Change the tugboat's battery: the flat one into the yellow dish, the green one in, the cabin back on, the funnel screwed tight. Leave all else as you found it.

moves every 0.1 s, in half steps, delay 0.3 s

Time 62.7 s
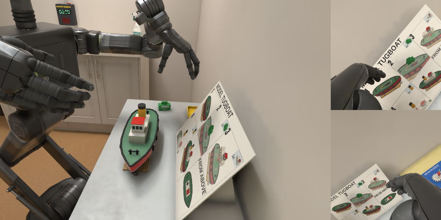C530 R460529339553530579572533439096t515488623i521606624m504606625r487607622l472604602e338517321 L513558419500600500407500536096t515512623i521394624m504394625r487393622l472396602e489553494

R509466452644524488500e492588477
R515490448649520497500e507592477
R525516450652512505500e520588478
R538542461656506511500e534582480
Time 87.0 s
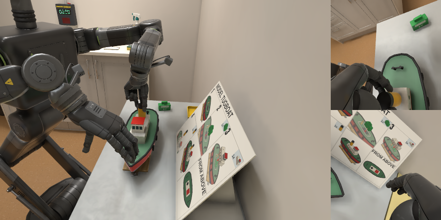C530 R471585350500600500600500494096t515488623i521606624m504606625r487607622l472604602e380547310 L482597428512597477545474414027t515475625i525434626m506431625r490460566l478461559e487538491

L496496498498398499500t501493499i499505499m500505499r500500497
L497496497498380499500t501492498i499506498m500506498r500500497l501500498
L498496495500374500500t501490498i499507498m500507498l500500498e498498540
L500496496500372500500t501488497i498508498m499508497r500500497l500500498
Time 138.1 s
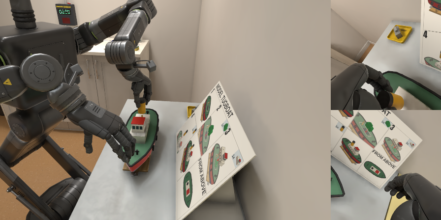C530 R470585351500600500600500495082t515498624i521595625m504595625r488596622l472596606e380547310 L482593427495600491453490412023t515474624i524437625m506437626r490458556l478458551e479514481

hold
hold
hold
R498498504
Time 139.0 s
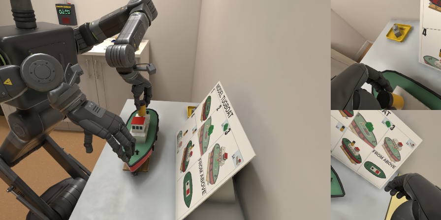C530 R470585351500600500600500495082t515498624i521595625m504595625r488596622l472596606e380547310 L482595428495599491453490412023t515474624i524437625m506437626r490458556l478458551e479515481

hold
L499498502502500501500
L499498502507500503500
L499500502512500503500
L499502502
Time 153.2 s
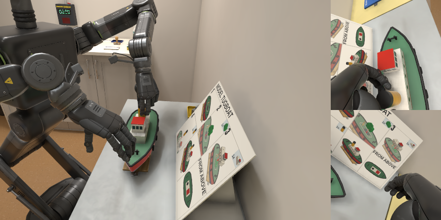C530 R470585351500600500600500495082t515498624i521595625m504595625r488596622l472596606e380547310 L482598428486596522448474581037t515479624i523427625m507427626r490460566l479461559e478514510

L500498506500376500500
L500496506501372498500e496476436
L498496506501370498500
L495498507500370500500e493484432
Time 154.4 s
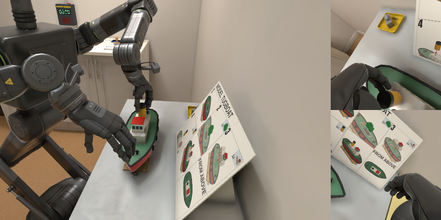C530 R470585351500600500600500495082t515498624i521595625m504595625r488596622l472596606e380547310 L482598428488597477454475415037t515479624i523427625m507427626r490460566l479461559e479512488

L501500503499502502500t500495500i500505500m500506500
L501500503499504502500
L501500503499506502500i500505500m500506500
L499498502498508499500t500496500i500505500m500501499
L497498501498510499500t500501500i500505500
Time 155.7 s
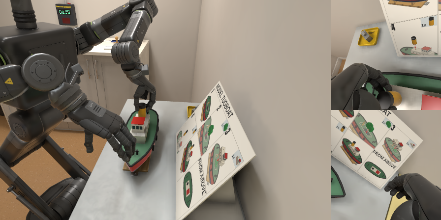C530 R470585351500600500600500495082t515498624i521595625m504595625r488596622l472596606e380547310 L482598428476597489413474458025t516473624i524433625m506433625r490460563l479460556e479513494

L497498497500626500500t500488497l500500498
L494498498500622500500t500486496i499506498m500508497r500499497l500499498
L494498500500620500500t500485496i499507498l500499498e505534545
L494498500499614502500t500484496r500499498
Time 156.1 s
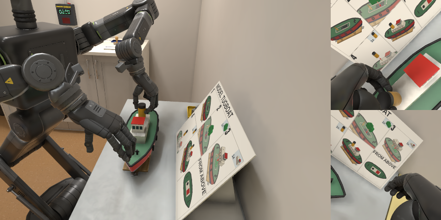C530 R470585351500600500600500495082t515498624i521595625m504595625r488596622l472596606e380547310 L482598428476596512412473540025t516474624i524434625m506434625r490460559l479460553e480517506

L493498501499612502500m500509497r500499499l500499499
L493498501499610502500r500499499e514554519
Re500500500 L493498501500614500500e523590507
L494500504500616500500e523598497
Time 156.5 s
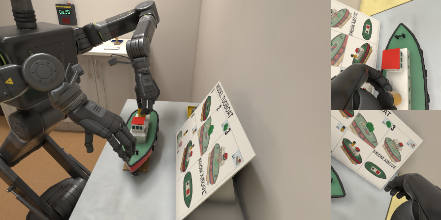C530 R470585351500600500600500495082t515498624i521595625m504595625r488596622l472596606e380547310 L482598428491596525467473590025t516473624i524434625m506433625r490459557l478459551e482524514

L494500504500622500500r499499499
L495500507500626500500
L495500507500628500500
L497500507500630500500e511516442
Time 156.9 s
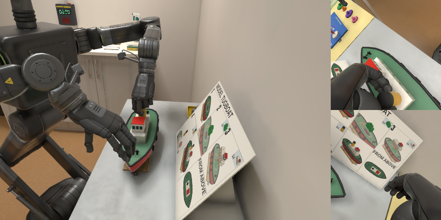C530 R470585351500600500600500495082t515498624i521595625m504595625r488596622l472596606e380547310 L482598428512596524542474587025t516473624i524434625m506434625r490458556l478458551e486540513

L497500507501628498500e509508443
L499500508501628498500e506492440
L500500506501628498500e503490445
L501498507501630498500
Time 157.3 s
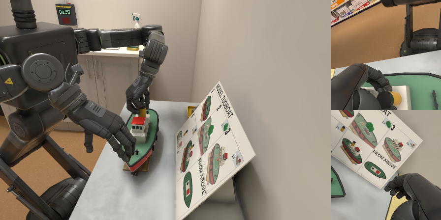C530 R470585351500600500600500495082t515498624i521595625m504595625r488596622l472596606e380547310 L482598428526596505594474523024t516473624i524434625m506434625r489458556l478458551e488544503

L502498505501628498500e501494457
L502500505501620498500e497470466
L503498503501596498500t498485495m500508497r500499500
L503498503501568498500e496476488
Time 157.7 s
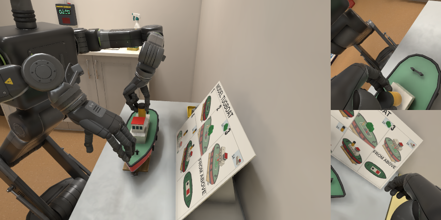C530 R470585351500600500600500495082t515498624i521595625m504595625r488596622l472596606e380547310 L482598428521596483577473442024t516473624i524434625m506434625r489458556l478458551e488543494

L501500503500534500500
hold
hold
L497498501498496499500t499486497m500507498
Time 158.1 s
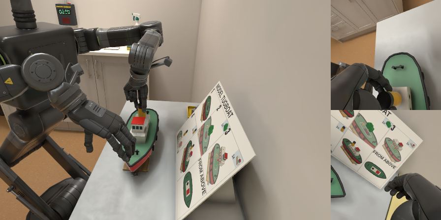C530 R470585351500600500600500495082t515498624i521595625m504595625r488596622l472596606e380547310 L482598428510597476539474412025t515473624i524434625m506434625r490457556l478458551e488539491

L497498501498488499500t500494498i500503499m500503499
L497498501498470499500t500501500i500499500m500499500
L497498501500448500500t500501500
L496498498500414500500t500502500i500498500m500498500e501504513
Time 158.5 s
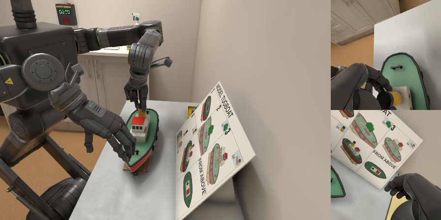C530 R470585351500600500600500495082t515498624i521595625m504595625r488596622l472596606e380547310 L482598428511597476541474413025t515474624i524434625m506434625r490457556l478458551e488539491

L496498498498390499500t501502500i500498500m500498500
L496498498499376497500t501503500i500497500m500496500e499498539
L496498498500372500500t500502500i499497500
L499496497500372500500m500497500r500501501l500500501e496492546
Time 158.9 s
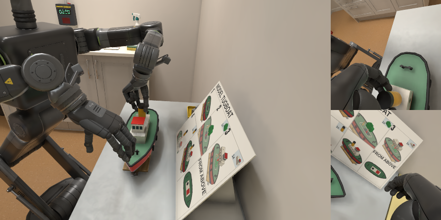C530 R470585351500600500600500495082t515498624i521595625m504595625r488596622l472596606e380547310 L482598428522596485580474446030t515476624i524431625m506431625r490457556l478458551e488540494

L501498498500372500500t500501500i500498500r500502503l501502503
L501498498498374499500r500501503l501503504e490480554
L500498500498372499500r500501506l500501504
L502498501498374499500r500501505l500501503
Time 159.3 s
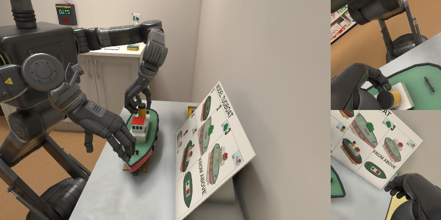C530 R470585351500600500600500495082t515498624i521595625m504595625r488596622l472596606e380547310 L482598428526596508593473527035t515478624i523428625m506428625r490458557l478459552e487539503

L502498501498378499500r500500504e484464539
L503498499498382499500r500500502l501500502e481446525
L503496499498386499500r500500502l501500502
L504498502499390502500e483448504
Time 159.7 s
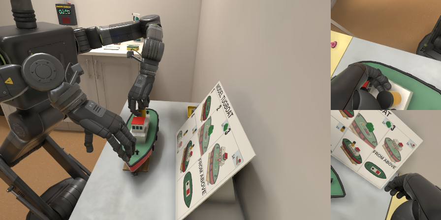C530 R470585351500600500600500495082t515498624i521595625m504595625r488596622l472596606e380547310 L482598428511596525539473588036t515478624i524428625m506427625r490459563l478461556e485533512

L503498503499392502500l500500502
L503498503500392500500r500501501
L500498504501388498500
L500498504501386498500e493462460
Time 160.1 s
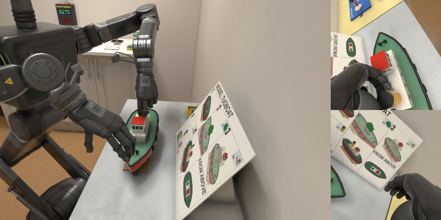C530 R470585351500600500600500495082t515498624i521595625m504595625r488596622l472596606e380547310 L482598428491596525467473591036t515478624i524428625m506427625r490459565l479461559e481523513

L500498504500380500500
L500498504500374500500e493466439
L500498506500372500500
L500496506501372498500e493476434
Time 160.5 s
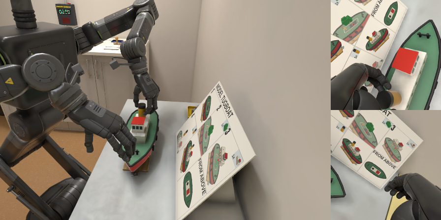C530 R470585351500600500600500495082t515498624i521595625m504595625r488596622l472596606e380547310 L482598428476596512412473540036t515478624i524428625m506427625r490460566l478461560e480516506

L497498507500370500500
L495498507500374500500e494490441
L495498507500392500500e496496453
L496498505502414501500e497498466
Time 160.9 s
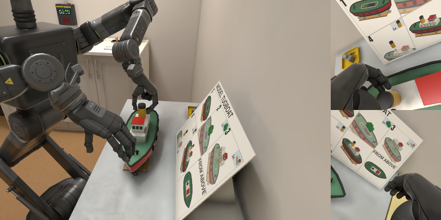C530 R470585351500600500600500495082t515498624i521595625m504595625r488596622l472596606e380547310 L482598428476596488413473458036t515478624i524428625m506427625r490460566l478461560e479511494

L497498503500450500500
L498500504500480500500
hold
hold
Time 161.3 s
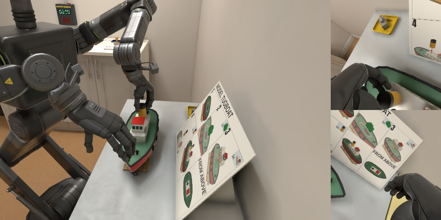C530 R470585351500600500600500495082t515498624i521595625m504595625r488596622l472596606e380547310 L482598428487596477453474416036t515478624i524428625m506427625r490460566l478461560e478511487

hold
L497496501500504500500t500496500i500504500m500505500
L498496499500506500500
L497496501500508500500i500504500m500505500
L499498502500508500500t499497500i500504500m501505500
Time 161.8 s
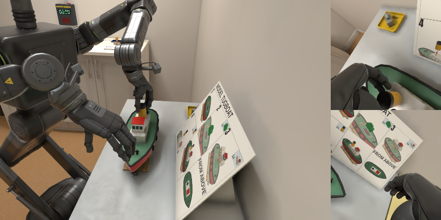C530 R470585351500600500600500495082t515498624i521595625m504595625r488596622l472596606e380547310 L482598428487596477454474415036t515478624i524428625m506427625r490460566l478461560e478511487

L499498502500510500500t499497500i500499500m501500499
L499498502500514500500t500501500i499500500m500501499
L500498500500532500500t500495499i499503499m500504498r500500499l501500499
L500498500500552500500t501489497i499507498m500508498r500500497l501500497
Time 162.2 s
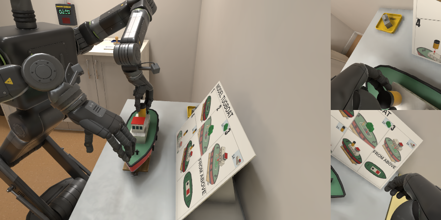C530 R470585351500600500600500495082t515498624i521595625m504595625r488596622l472596606e380547310 L482598428486597478449474418028t515475624i524432625m506433626r490460566l478461560e478511488

L501498498498584499500t501484496i499509498m500509497e501498533
L501498498498612499500r500500497
L502498496498626499500m500510497r500500497l501500498
L500498496500628500500l501499498e506518563
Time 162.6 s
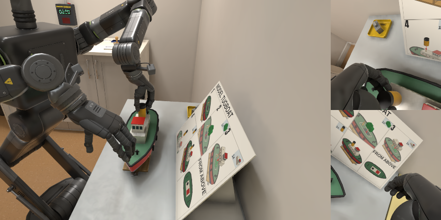C530 R470585351500600500600500495082t515498624i521595625m504595625r488596622l472596606e380547310 L482598428481597483430474434026t516473624i523432625m506433625r490460564l479461558e478511491

L498498495499628502500t500491498i500504499m500507498r500500497l500500498
L495498496499626502500r500500497l500500498e504526562
L495500496497620501500t500490497i500504499l500500498
L494500498498616499500t501488497i499505499m500507498r500499497l500499498e504530543
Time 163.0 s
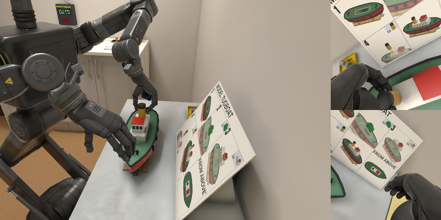C530 R470585351500600500600500495082t515498624i521595625m504595625r488596622l472596606e380547310 L482598428474597504404474510025t516473624i523433625m506433625r490460561l479460555e480514503

L494498500500612500500t501486496i499506499m500508497l500499498
L494498500500608500500t501484496m500508497
L492500499500608500500t501485496r500499499l500499499e518566518
L491498501500612500500r500498499l500499499e528600511
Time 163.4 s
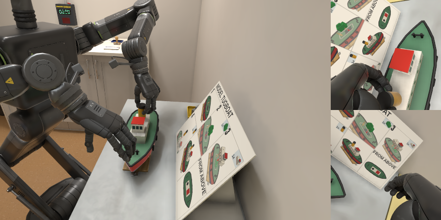C530 R470585351500600500600500495082t515498624i521595625m504595625r488596622l472596606e380547310 L482598428485596521442474577025t515473624i523433625m506433625r490460558l478460553e481520512

L492498503500616500500e524600499
L494500504499622502500
L494500504502626501500
L493500506502630501500t500490497i500503499m500506498r499499499e513522447
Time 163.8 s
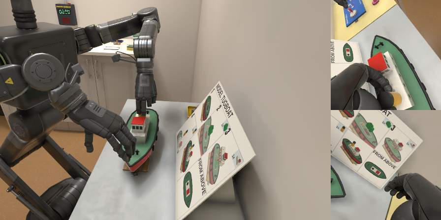C530 R470585351500600500600500495082t515498624i521595625m504595625r488596622l472596606e380547310 L482598428504596526511474596025t515474624i523434625m506434625r490458556l478458551e485537515

L495498507500628500500t499488497i500504499e511514442
L497498507500630500500t500486496m500507498e509510443
L497500507501630498500t500484496i499506499m500508498e506500444
L499500508501630498500e503490445
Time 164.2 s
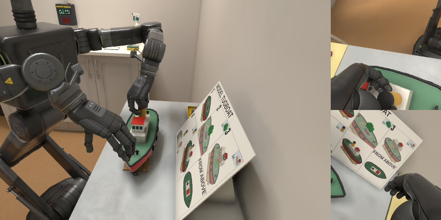C530 R470585351500600500600500495082t515498624i521595625m504595625r488596622l472596606e380547310 L482598428522597514580474554025t516474624i523434625m506434625r490457556l478458551e487543506

L501498507501628498500m500509497e502492449
L502500505501628498500t499483495i499506498
L502500505501622498500e497480464
L503500503501600498500e496466474
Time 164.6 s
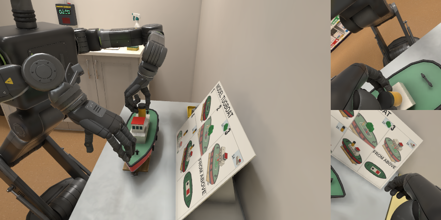C530 R470585351500600500600500495082t515498624i521595625m504595625r488596622l472596606e380547310 L482598428525597491592474472025t516474624i523434625m506434625r490457555l478458551e488542496

L503498503501572498500
L501498503501538498500
hold
Lt498487496i499505499m499508497
